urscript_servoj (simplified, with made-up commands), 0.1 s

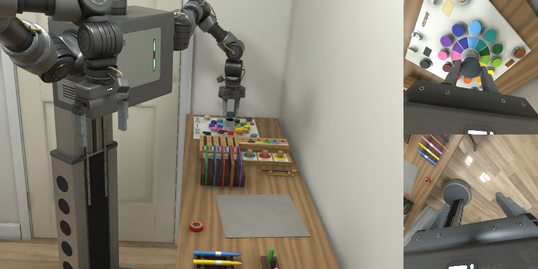R joints 148 53 -123 137 -78 33 167, 361 -348 406, 0 0 -100, 0 -100 0, 110. L joints 78 121 -121 97 -48 1 37, 42 704 84, 0 0 -100, 48 88 0, 44. Torso joints 819. Base. Camera 1106 -1029 833, -53 75 -39, 81 59 5
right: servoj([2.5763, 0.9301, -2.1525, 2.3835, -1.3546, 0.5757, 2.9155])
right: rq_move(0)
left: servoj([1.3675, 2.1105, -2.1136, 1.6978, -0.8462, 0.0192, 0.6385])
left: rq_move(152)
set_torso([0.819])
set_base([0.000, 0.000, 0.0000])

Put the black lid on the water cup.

right: servoj([2.5756, 0.9285, -2.1523, 2.3822, -1.3541, 0.5755, 2.9155])
left: servoj([1.3766, 2.1018, -2.1312, 1.6910, -0.8365, 0.0169, 0.6402])
left: rq_move(175)
